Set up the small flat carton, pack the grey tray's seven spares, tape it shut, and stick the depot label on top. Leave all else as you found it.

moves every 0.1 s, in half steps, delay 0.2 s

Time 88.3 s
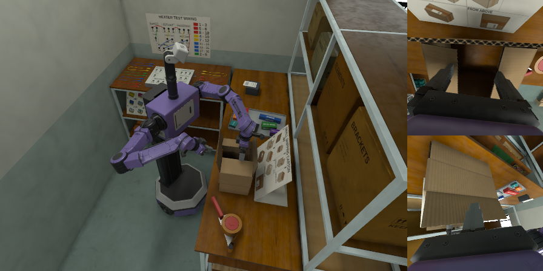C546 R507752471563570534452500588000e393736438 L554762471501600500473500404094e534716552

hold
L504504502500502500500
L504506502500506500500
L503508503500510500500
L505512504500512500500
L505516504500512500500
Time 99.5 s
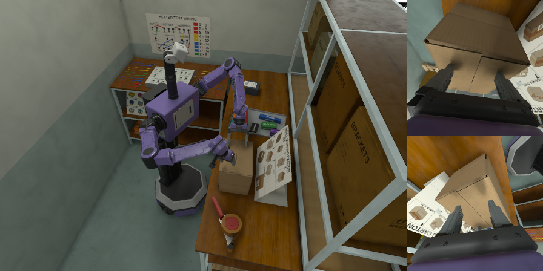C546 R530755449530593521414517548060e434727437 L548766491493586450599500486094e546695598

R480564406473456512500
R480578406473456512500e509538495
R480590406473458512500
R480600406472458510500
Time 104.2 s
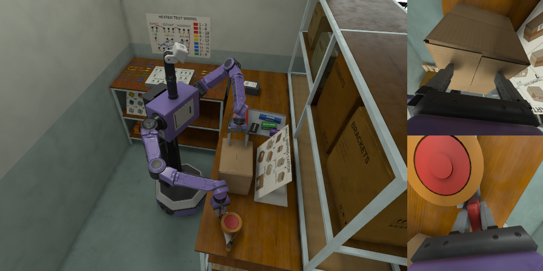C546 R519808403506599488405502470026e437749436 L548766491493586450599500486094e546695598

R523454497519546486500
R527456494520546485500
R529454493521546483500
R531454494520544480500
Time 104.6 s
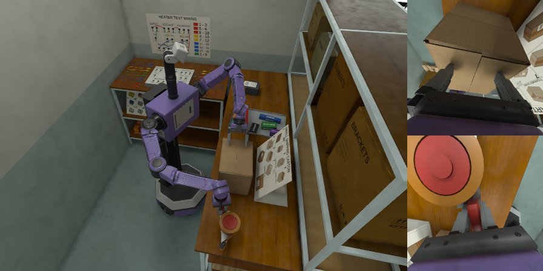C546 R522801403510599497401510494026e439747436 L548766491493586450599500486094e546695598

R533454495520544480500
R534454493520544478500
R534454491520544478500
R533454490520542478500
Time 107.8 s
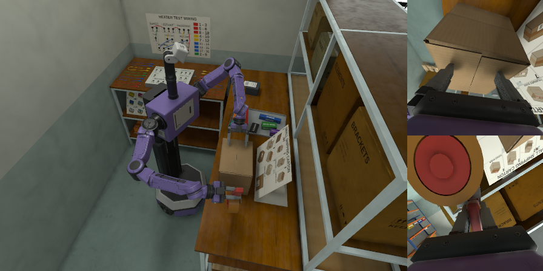C546 R539747397598522503506461592026e413747433 L548766491493586450599500486094e546695598

R503484493521514492500e494498499
R504492495
hold
hold
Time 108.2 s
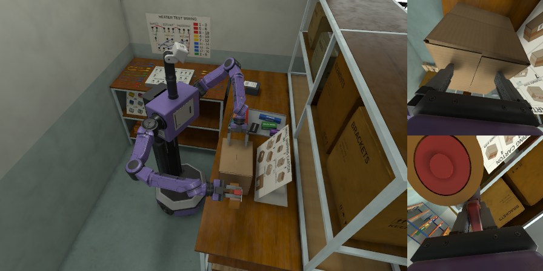C546 R540743397599515495512447584026e410747434 L548766491493586450599500486094e546695598

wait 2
R501502498503502499500
R499502502
R502504520
R507506540
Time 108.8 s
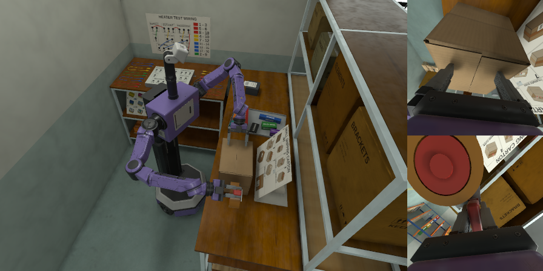C546 R540743397599515494513446583026e410746434 L548766491493586450599500486094e546695598

R509506550
R509500545
R509486530502500501500
R507468518
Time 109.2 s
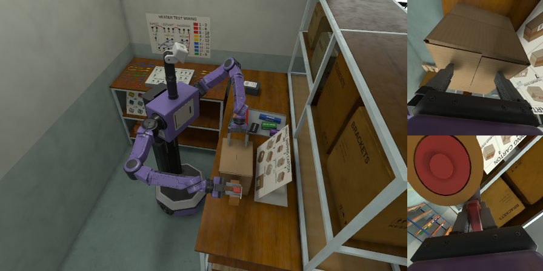C546 R540744401599514494513445582026e408745434 L548766491493586450599500486094e546695598

R509450515504498500500
R508438517500498500500
R510428522493498501500
R510426528484498502500e506472501
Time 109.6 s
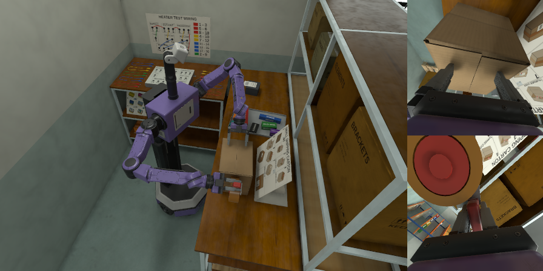C546 R540740404599515492514448584027e407742434 L548766491493587451599500486094e546695598

R511426540474500504500e504472502
R513430551467500505500e506468502
R517440571463500506500e503466503
R519454587458500506500e507468503
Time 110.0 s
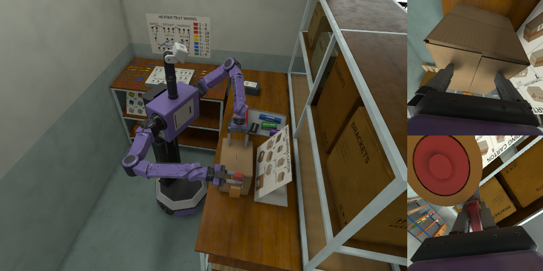C546 R541730408598516491515456589027e408737434 L548766491493587450599500486094e546695598

R523468604457500508500
R523478617457498508500
R526486627457498508500
R526490631456498507500
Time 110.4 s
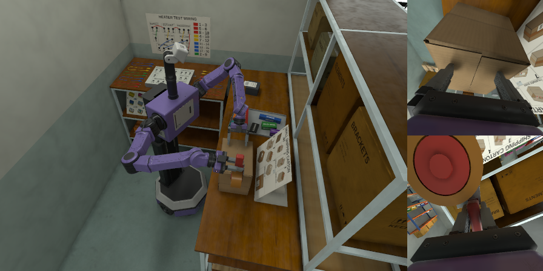C546 R543721421598517488516477596026e409732434 L548766491493586450599500486094e546695598

R527494629456500507500
R525498618460500507500
R521502583472500505500
R515506546
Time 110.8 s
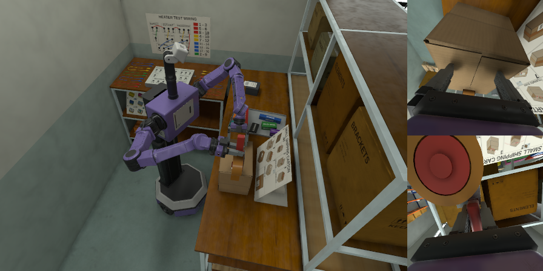C546 R546718441597517484516500599026e413728435 L548766491493586450599500486094e546695598

R509506515
hold
hold
hold
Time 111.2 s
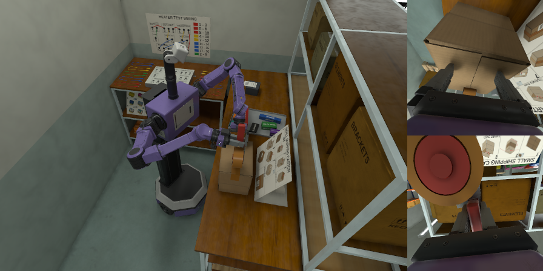C546 R548717452597517482516512598026e417726435 L548766491493586450599500486094e546695598

R507508505497500503500 L504502495494508499460
R508508512492498503500e509502500 L509486495487516501460
R508508521488498503500e513502499 L524478489477526503460
R509506526483500504500 L548470484471532507460
R509508530481500503500 L570478480467536510460
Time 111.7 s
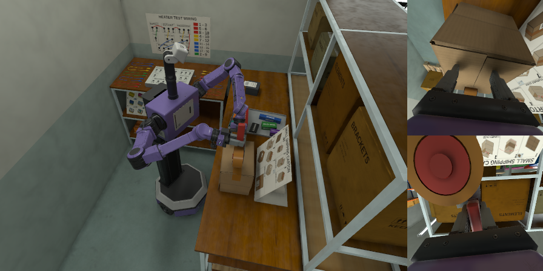C546 R548717453597517482516514598026e418726435 L547766490492585449599500484055e547696599

R509508530481500503500 L582490477465536511479
R510510528481500503500 L577506479464536513500
R508510527481500503500 L563516481465536515500
R508512527481500503500 L540524489466536518500
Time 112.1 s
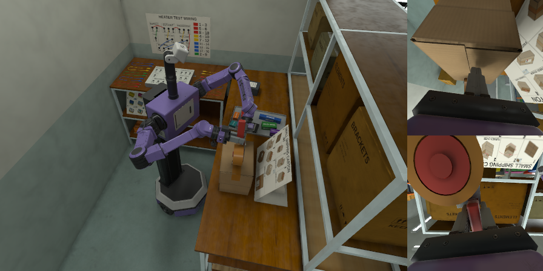C546 R549717458597517481515523596026e420725435 L556762488478576439594500466000e555709603

R507512529481500503500 L522526494465536520500
R509512530483500504500 L510526498467536521500
R510512537485500504500 L504522500470532520500
R512514558485500504500 L500520500481524514500
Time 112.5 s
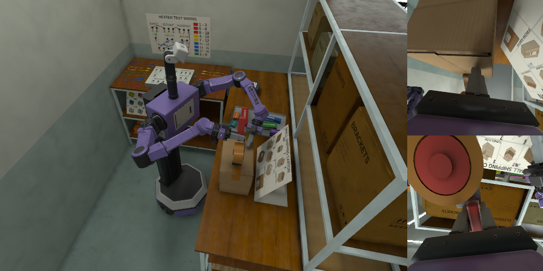C546 R550718462596516479515533593026e423723436 L563764485459561432586500448000e562725603

R517514581485500504500 L500522500
R522516610483500504500
R527518629481498505500e595470537
R530520642479498504500e607466549
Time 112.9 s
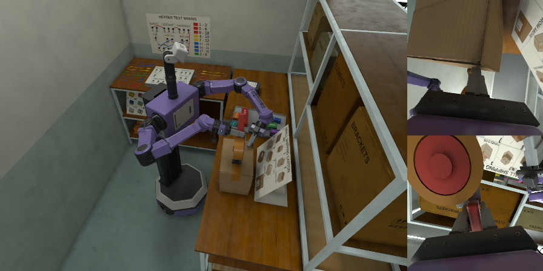C546 R551719470596515477515543589026e429721437 L564764486445547431577499437000e563734601

R530522646479498504500e613466560
R531524649479500504500e616462574
R530526648479500504500e615464587
R528528645478500506500e609468595
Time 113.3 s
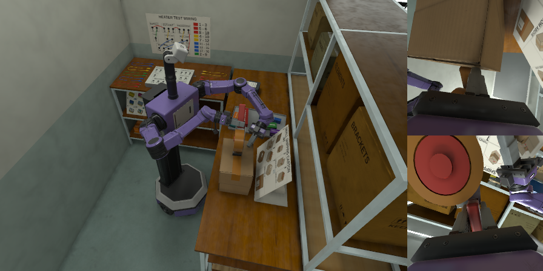C546 R554721491596514476513554583026e444715444 L564764486444546431577499436000e563735601

R528528641478500506500e601472603
R527528634479498504500e590478604
R525528624479498504500e579484604
R523530613479498504500e568490599
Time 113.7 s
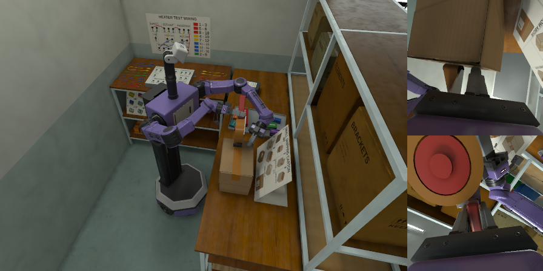C546 R558724514595513473512565575026e460709458 L564764486444546431577499436000e563735601

R521532598481500505500e558496593
R516534573485500504500e543502571
R512536542490500502500
R505530504
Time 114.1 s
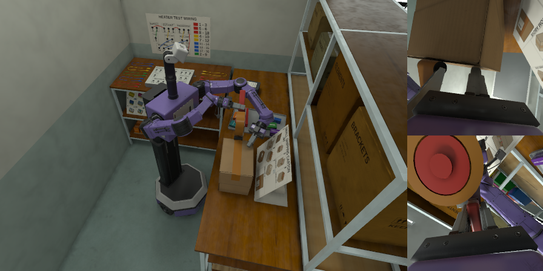C546 R561728533595511472510575565026e472707474 L564764486444546431577499436000e563735601

R499526478
R498530471
R500540476497500501500
R502548481
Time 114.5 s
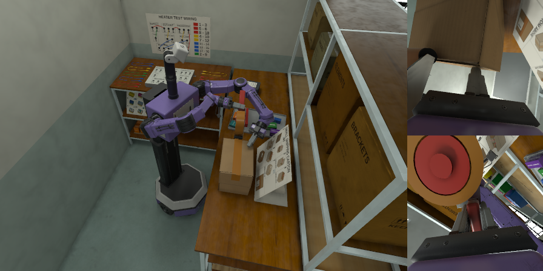C546 R562733537595511472510577563026e475708478 L564764486444546431577499436000e563735601

R502546481497500501500e506520492
R498524469509500500500 L500522496
R496498455520500498500
R496476444528502495500
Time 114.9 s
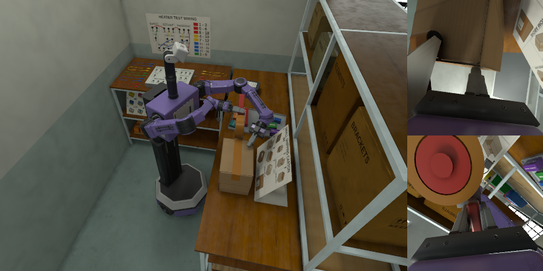C546 R561739535595511472510575565026e475710476 L564764486444545431577499436000e563735601

R494470443530502496500
R498474455
R500486470507500499500
hold
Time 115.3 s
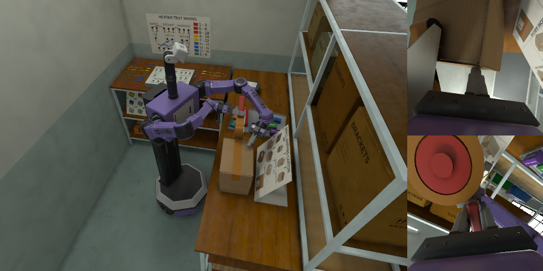C546 R560738529596513474512564576026e472712470 L564764486444546431577499436000e563735601

hold
R503498488493500501500
hold
hold
R508492517
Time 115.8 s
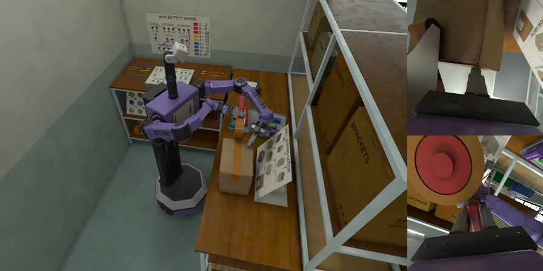C546 R560736527596514475512558580026e470712467 L564764486444546431577499436000e563735601

R511480535493500501500
R509444530500500500500e509484526
R505408509512500498500e488480502
R502380481519500495500e468476478
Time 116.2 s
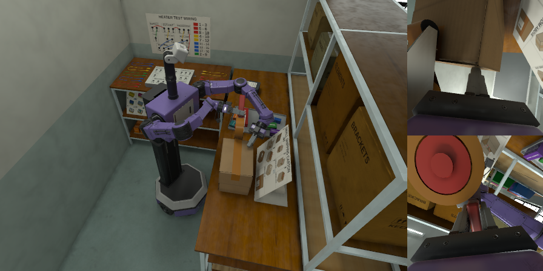C546 R560735529596514474512560579026e471711469 L564764485444546431577499436000e563735601

R498374460521498496500e456474466
R490412443512490503500e446490444
R484458432500478511500
R481490424488468519500
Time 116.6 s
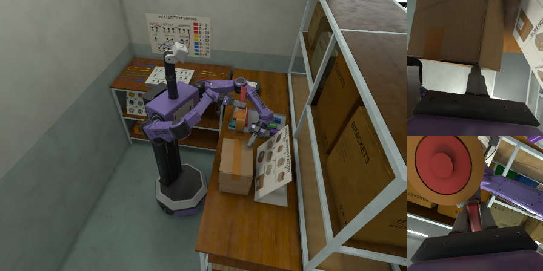C546 R560718528596515476513552585026e468708468 L564764486444546431577499436000e563735601

R480496421481464524500
R476486420478460525500
R471474420477460527500e414522432
R466466418475458526500e416524442
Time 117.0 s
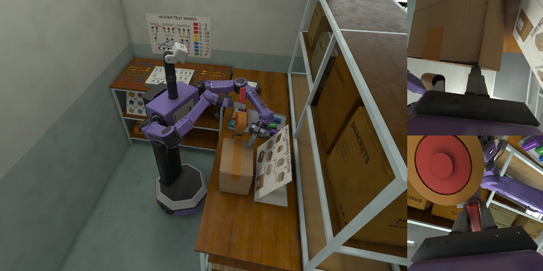C546 R557714517597524490495556583026e458710455 L564764486444546431577499436000e563735601

R463464414474460526500e421524451
R459466408474460524500e427526457
R455468402474460524500
R451476396473460523500
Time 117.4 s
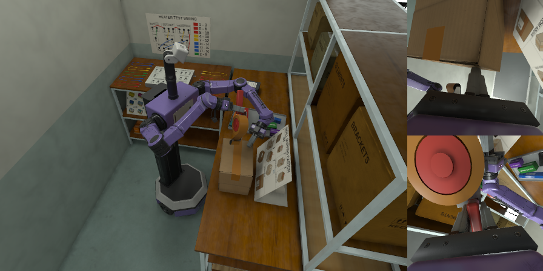C546 R551710504593537507469563571026e444713445 L564764486444546431577499436000e563735601

R447486390472460525500
R443502386469460526500e455530478
R439516380469460526500e460532481
R438534377467462525500e462534481
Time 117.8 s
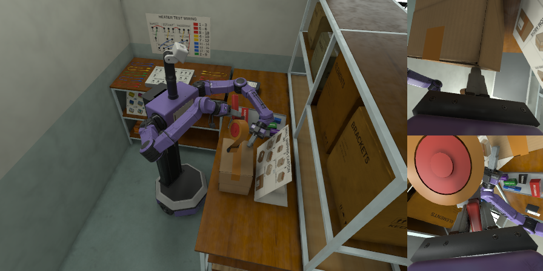C546 R543706488584550520448566554026e434717440 L564764486444546431577499436000e563735601

R438550373467464525500e461532483
R438566373467466527500e463530486
R439580373467468527500
R443594379467470527500
